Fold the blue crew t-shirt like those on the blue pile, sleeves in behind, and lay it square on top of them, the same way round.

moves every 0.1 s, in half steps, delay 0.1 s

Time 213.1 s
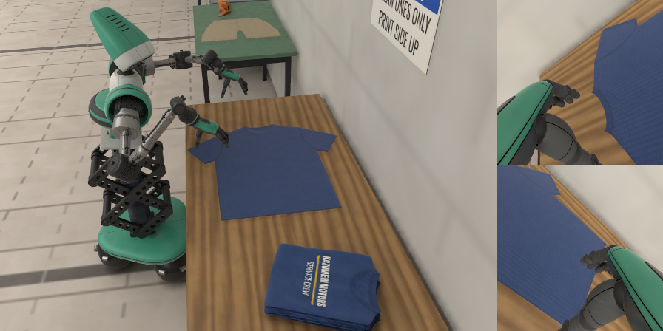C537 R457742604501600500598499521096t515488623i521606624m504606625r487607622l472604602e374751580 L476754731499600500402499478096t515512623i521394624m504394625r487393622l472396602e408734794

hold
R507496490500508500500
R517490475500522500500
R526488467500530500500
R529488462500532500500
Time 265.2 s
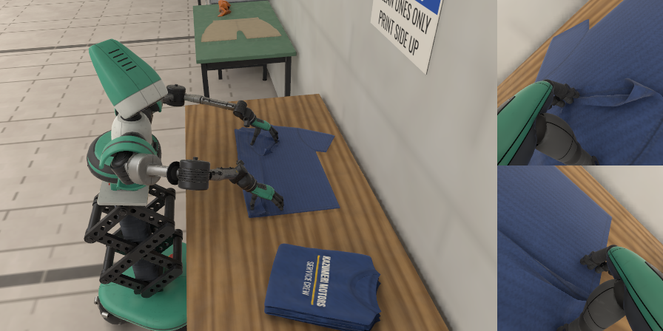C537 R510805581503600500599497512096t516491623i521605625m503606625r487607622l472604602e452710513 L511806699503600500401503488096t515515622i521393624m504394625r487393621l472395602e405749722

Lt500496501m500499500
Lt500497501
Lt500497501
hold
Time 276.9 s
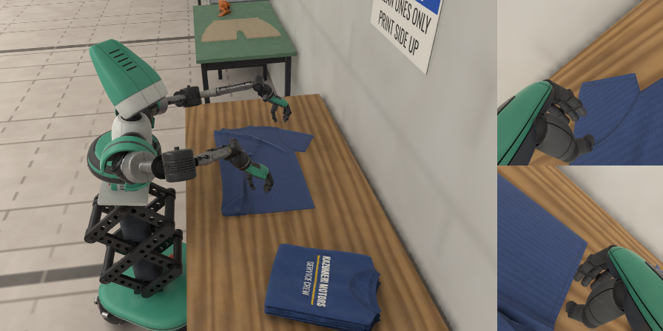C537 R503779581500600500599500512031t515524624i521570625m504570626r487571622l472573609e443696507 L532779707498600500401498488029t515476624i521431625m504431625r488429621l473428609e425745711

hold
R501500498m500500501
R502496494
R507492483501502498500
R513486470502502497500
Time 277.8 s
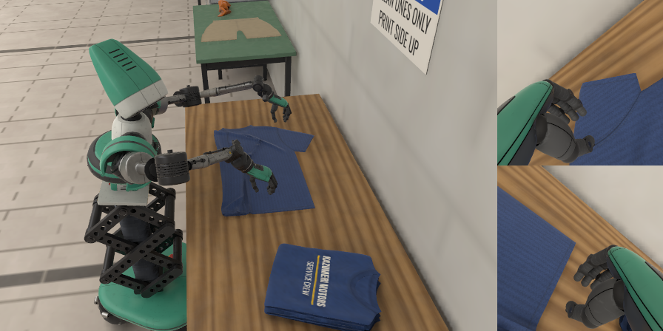C537 R508775572504600502599496510031t515524624i521570625m504570626r487571622l472573609e437695502 L532779708499600500401499488031t515476624i521431625m504430625r488429621l473428609e425745711

R520466426507504490500e447506454
R517466422511502488500e443512453
R514468424512502486500e438522450
R510472429515500486500e438536450
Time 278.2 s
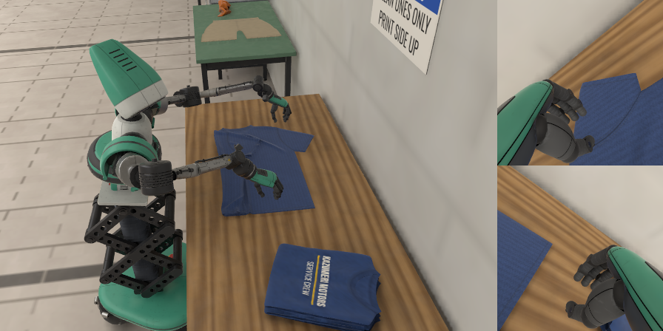C537 R513768556511599507599488507031t515524624i521570625m504570626r487571622l472573609e426697492 L532779708499600500401499488031t515476624i521431625m504430625r488429621l473428609e425745711

R506476439517498485500e438546452
R504478452521496483500e442558457
R503484468523492482500e446568462
R503486485525488478500e459582472
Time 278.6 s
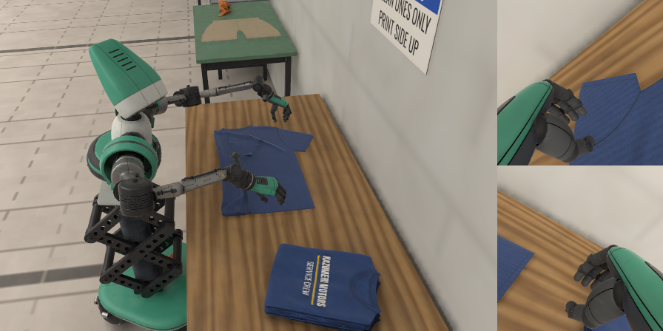C537 R515762543523595520597476506031t515524624i521570625m504570626r487571622l472573609e412707481 L532779707499600500401499488031t515476624i521431625m504430625r488429621l473428609e425745711

R506488502526488477500e469592481
R514490512523490477500e482596487 L500498500
R523500516521492480500e500604500 Le500506500
R539510515519496486500e516606511
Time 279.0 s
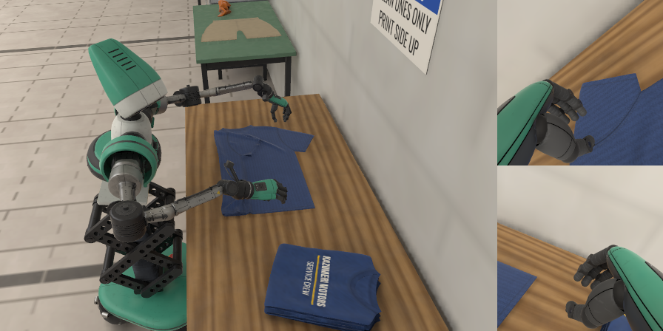C537 R517759542535585539591459508031t515524624i521570625m504570626r487571622l472573609e406726477 L532779707499600500401499488031t515476624i521431625m504430625r488429621l473428609e425745711

R552520512515502493500e536596525
R562544509508506503500e548592536
R567556515500506510500e562582548
R568566528495504518500e574568558
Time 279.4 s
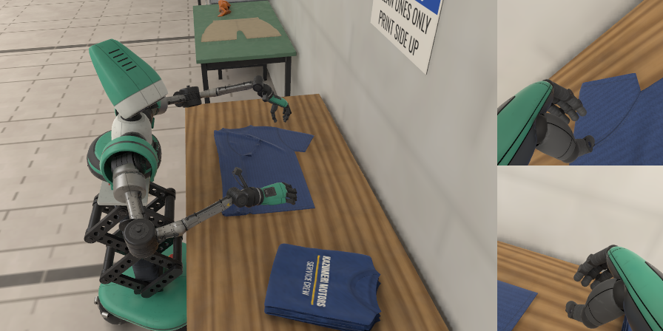C537 R527764545539579548589454503031t515524624i521570625m504570626r487571622l472573609e413747482 L532779707499600500401499488031t515476624i521431625m504430625r488429621l473428609e425746711

R564568544491502523500e581550566
R556560563486498524500e585534571
R546550578482494522500e584518575
R537536587479490520500e580504577
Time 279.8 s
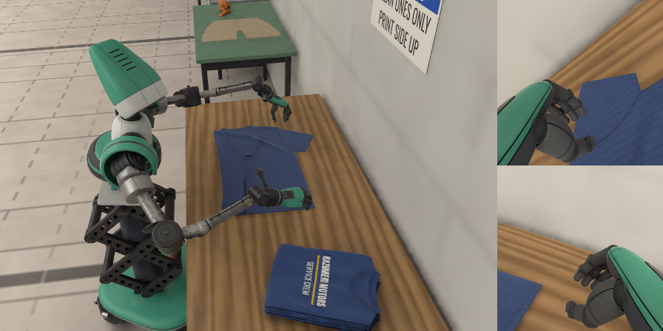C537 R541779555526587543595469506031t515524624i521570625m504570626r487571622l472573609e430759496 L532779707499600500401499488031t515476624i521431625m504430625r488429621l473428609e425746711

R530522587476488517500e576490577
R521510582474486516500e568480574
R515500576474486513500e560472571
R510492570474488509500e551468567
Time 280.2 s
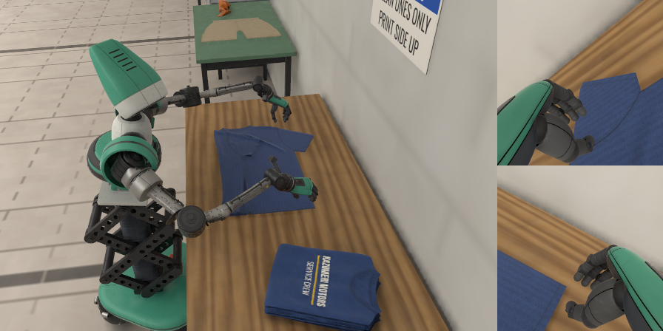C537 R547785573509595529597485519031t515524624i521570625m504570626r487571622l472573609e446757512 L532779708499600500401499488031t515476624i521431625m504430625r488429621l473428609e425746711

R507486561474488506500e541468560
R505482549475490505500e534466553
R503482541479492502500e527470545
R503482531483494500500e518474537
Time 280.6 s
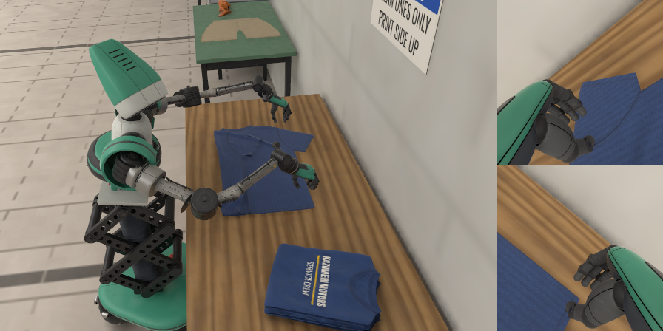C537 R548783586501599511595496530031t515524624i521570625m504570626r487571622l472573609e456750526 L532779708499600500401499488031t515476624i521431625m504430625r488429621l473428609e425746711

R501486523487496501500e512480528
R500490514490498500500
R500494507
hold
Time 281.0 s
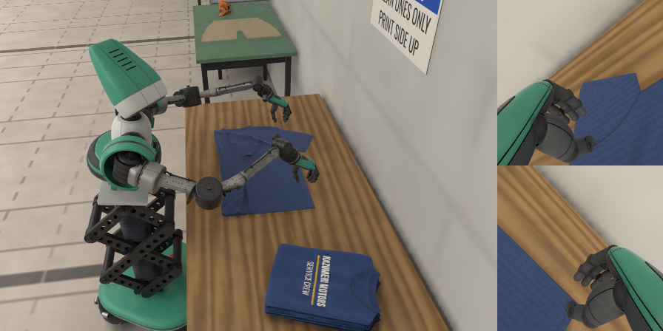C537 R549780591500600501594500533031t515524624i521570625m504570626r487571622l472573609e459746533 L532779708499600500401499488031t515476624i521431625m504430625r488429621l473428609e425746711

R498498499500498500500
hold
R500500500500500500500
R500500500 B501502498
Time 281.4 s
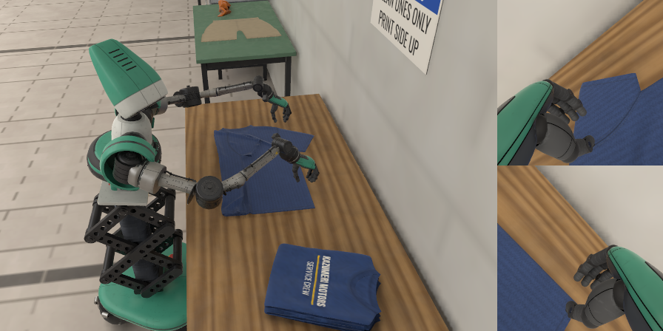C537 R549780591500600500594500534031t515524624i521570625m504570626r487571622l472573609e459745533 L532779707499600500401499488031t515476624i521431625m504430625r488429621l473428609e425746711

B503511489
B506525475
B510539463
B514548455
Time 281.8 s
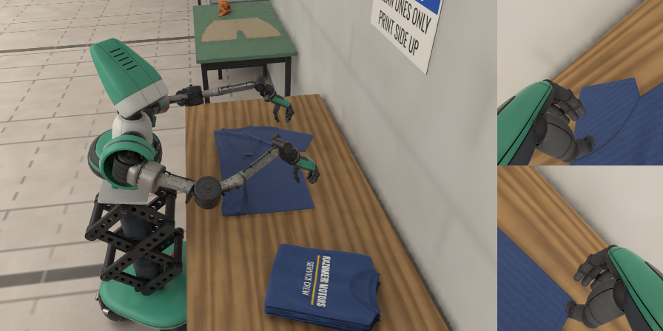C537 R549780589500600501595500530031t515524624i521570625m504570626r487571622l472573609e457745535 L536779705499600501400499491031t515476624i521431625m504430625r488429621l473428609e430746714

B515550451
B513547454
L500498493500500500500 B510538463
B507524475
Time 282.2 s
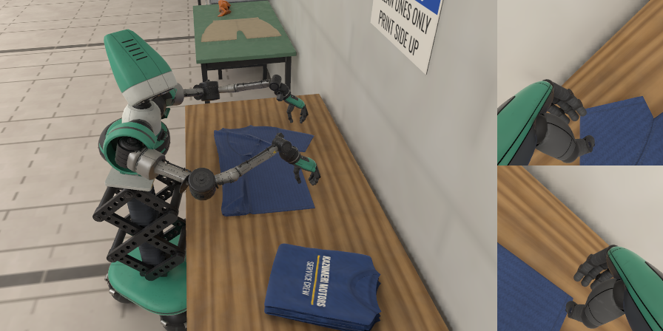C537 R550780588500600500599500517031t515524624i521570625m504570626r487571622l472573609e451745545 L553780705499600500400499505031t515476624i521431625m504430625r488429621l473428609e449746726

L496494495
hold
hold
hold
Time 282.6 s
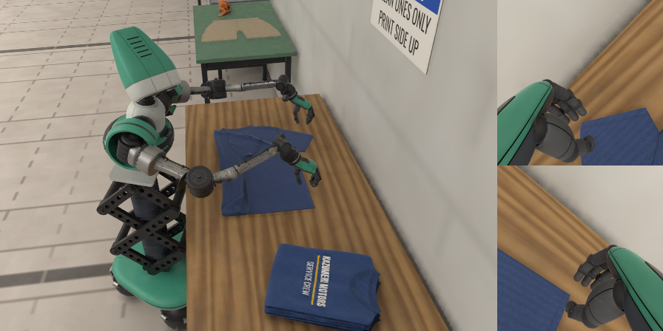C537 R550780585500600500599500513031t515524624i521570625m504570626r487571622l472573609e450745547 L559779702499600500400499509031t515476624i521431625m504430625r488429621l473428609e455746728

hold
hold
hold
hold
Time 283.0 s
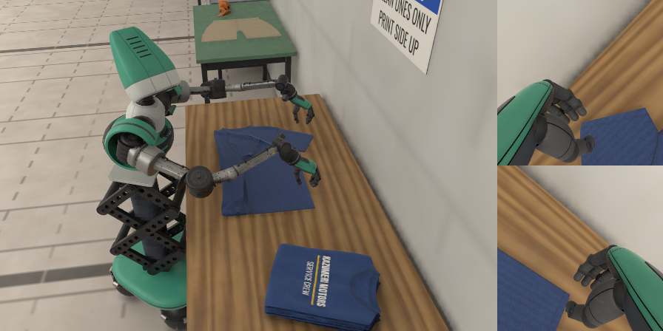C537 R550780586500600500599500513031t515524624i521570625m504570626r487571622l472573609e450745547 L559779703499600500400499509031t515476624i521431625m504430625r488429621l473428609e455746729

R501514498t500496500i500504500m500504500r500504500l500504500 L510514507500494500500t500504500i500496500m500496500r500497500l500496500
R506530499t500493500i500507500m500507500r500507500l500507500 L522532518500488500500t500505500i500494500m500495500r500495500l500495500
R510538500501500503500t500493500 L528540522502486501500
R510536500 L530538520500486500500m500498500
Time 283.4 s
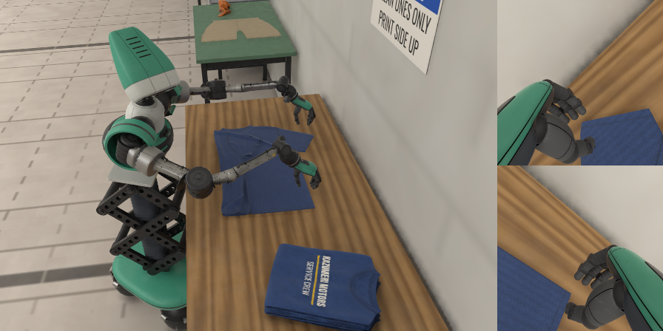C537 R550783585500600500599500513038t515521624i521574625m504573626r487574622l472576609e450747548 L561783704499600500400499505037t515479624i521427625m504427625r487427622l472424609e456746727

R507534497 L528538519500486500500
R507534497499500502500 L527536521500486500500
R507534497 L528536519500486500500
R507532497 L526536518502486501500
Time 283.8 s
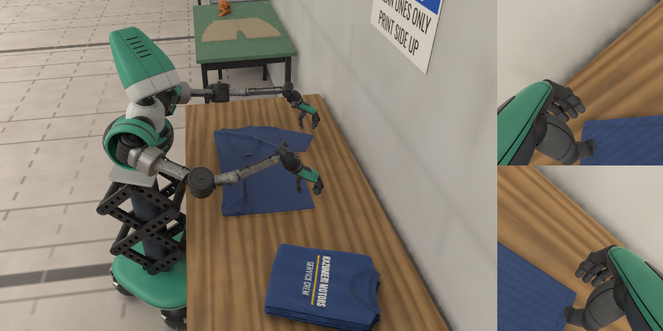C537 R552791585498600500599502513045t515516624i521577625m504577626r487577622l472579609e451748551 L567791709498600500400498494041t515481624i521425625m504425625r487424622l472423609e460746720

R504520498 L516522511
hold
hold
R499498502
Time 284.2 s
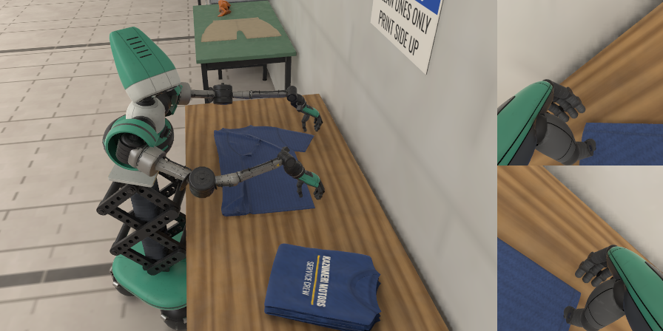C537 R553796584498600500599502513045t515516624i521577625m504577626r487577622l472579609e451750553 L570796711497600500401497488041t515481624i521425625m504425625r487424622l472423609e463745714

hold
R500502500 L500502500
R502510497 L500512500498498499500
R501520496502502501500 L502522501
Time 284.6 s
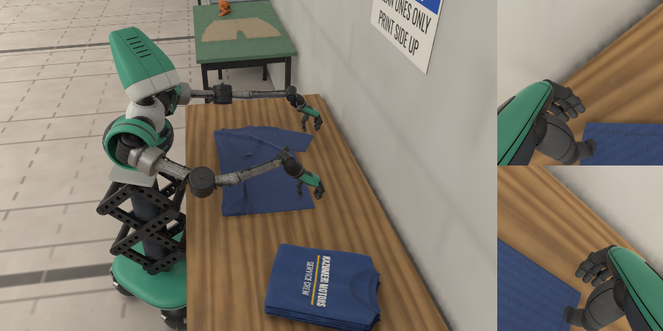C537 R553796584498600500599502513045t515516624i521577625m504577626r487577622l472579609e451750553 L570796711497600500401497488041t515481624i521425625m504425625r487424622l472423609e463745714

R502524497 L503526502
R503526495 L503526502
R503526495 L502526501
R502524497 L502526501
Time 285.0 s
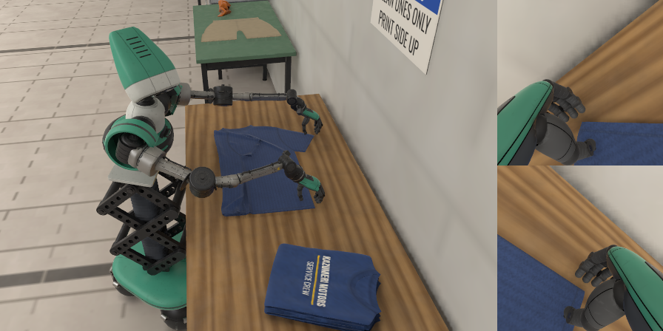C537 R554801583497600500599503512046t515516624i521577625m504577626r487577622l472579609e451751554 L571801712498600499401498488041t515481624i521425625m504425625r487424622l472423609e464746711

R501514498
L500504500
hold
hold
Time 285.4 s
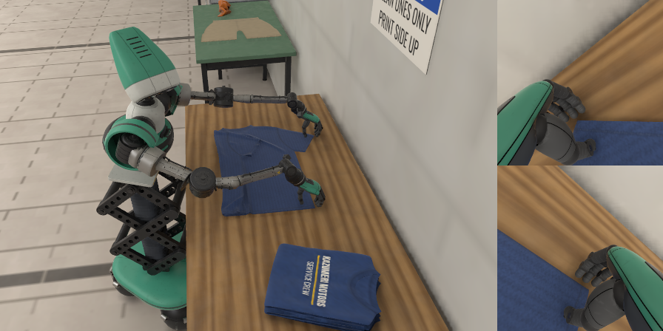C537 R554804583497600500599503512046t515516624i521577625m504577626r487577622l472579609e451752555 L571805712498600499401498488041t515481624i521425625m504425625r487424622l472423609e464747709

L500498500
hold
R499498502
hold
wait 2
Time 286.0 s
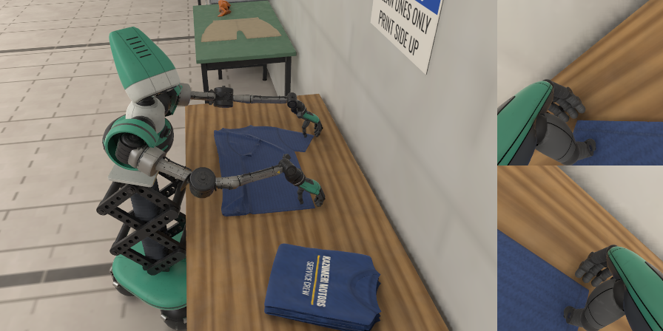C537 R554804583497600500599503512046t515516624i521577625m504577626r487577622l472579609e451752555 L571805712498600500401498487041t515481624i521425625m504425625r487424622l472423609e464747709

R500500500 L500500500
R500502500 L500502500
R500504500 L500504500
R500506500 L500506500
R499506502 L498504499
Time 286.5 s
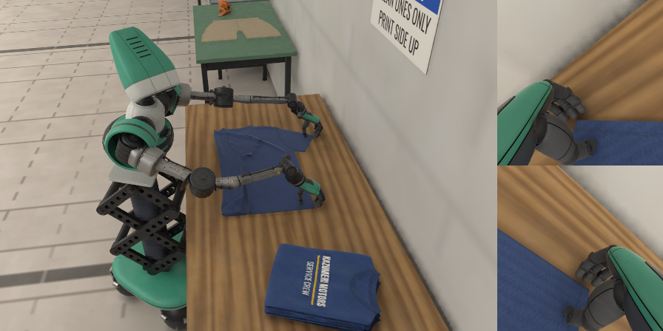C537 R554805583497600500599503512046t515516624i521577625m504577626r487577622l472579609e451752555 L571806712498600500401498487041t515481624i521425625m504425625r487424622l472423609e464747709

R499504502 L498504499
R500504500 L499506502
R500506500m500501500 L499506502t500501500
L500508500
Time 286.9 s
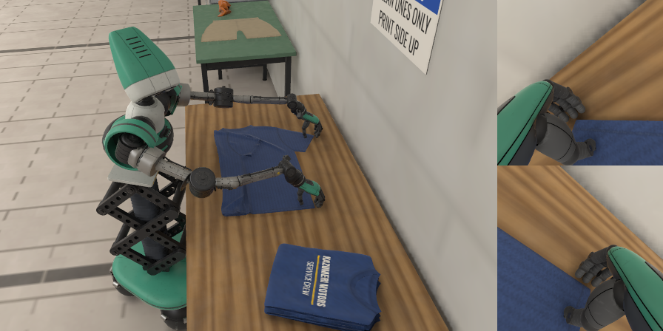C537 R554806583498600500599502512045t515516624i521577625m504577625r487577622l472579609e451753556 L571806712498600499401498488041t515481624i521425625m504425625r487424622l472423609e464747708

R500506500
R500508500
Li501500500
hold
Li501501500
Rt500502500m500500501r500495500l500496500 Lt500499500r500504500l500504500
R497506501t501508499i500497500m500498500r500494500l500494500 L497506501t501493500i500503500m500502500r500506500l500505500
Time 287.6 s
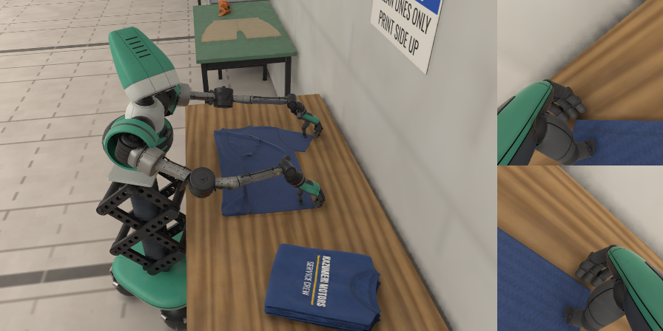C537 R554806583498600500599502512046t515516624i521577625m504577625r487577622l472579609e451753556 L571806712498600499401498487041t515481624i521425625m504425625r487424622l472423609e464747708

R496506499t501516497i500492499m500496499 Lt501485497i499507499m500504499r500505500
R496508499t502526494i500487498m500492498 L496506502t502476494i499513498m500507499r500503500l500503500
R496506499t502524493i500487497m500492498r500497500l500497500 L494506501t502477493i499513497m500508498r500503500l500503500
R494506498t502522493i500486497m500491499r500496500l500496500 Lt502481493i500512497m500508498r500504500l500504500
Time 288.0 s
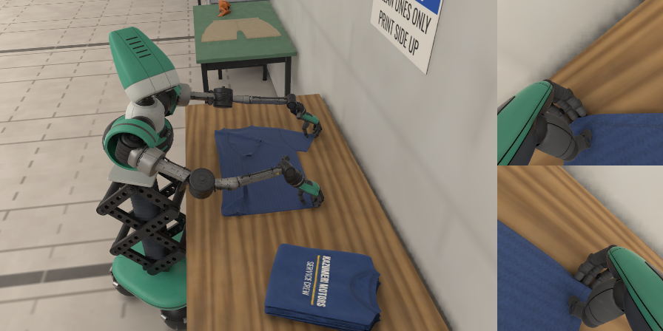C537 R554806583498600500599502512018t516536621i521567624m504571624r487572622l472573609e450753555 L571806712498600499401498488015t516463621i521434624m504431624r488430621l472428609e464748710

R494504498t501511496i500490498m500493499r500494500l500494500 L496504499t501491497i500508498m500506499r500505500l500505500
R494504498t500501501i500495500m500495501r500494500l500494500 L496502499t500499501i500503500r500505500l500505500
Rt500499502r500494500l500494500 L496504499m500502501r500504500l500505500
R496506499t499496503i500497500r500495500l500495500 L496506499t499502502i500502500r500504500l500504500
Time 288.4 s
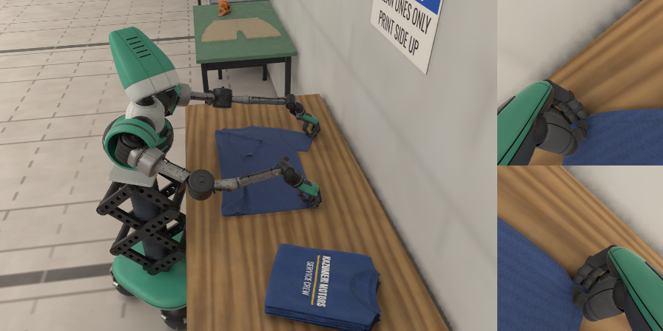C537 R553806583498600500599502512002t517545619i521561623m504563623r487565622l472567609e450754554 L570807712498600499401498488001t517454618i521439623m504437623r488436622l472434609e463749711

R494508498t499496502i500498500m500499500r500496500l501496500 L494506501i500503500m500502501r500503500l500503500
R494508498t499495502i500500501m500499501r500497500l501497500 L494506501r500503500l500502500
R494508498t500498501i500499501m500499501 L494506501t500497500i500505500m500503500l500502500
R494508498i500498500m500499500r500498500l500498500 L496508499r500502500l500502500
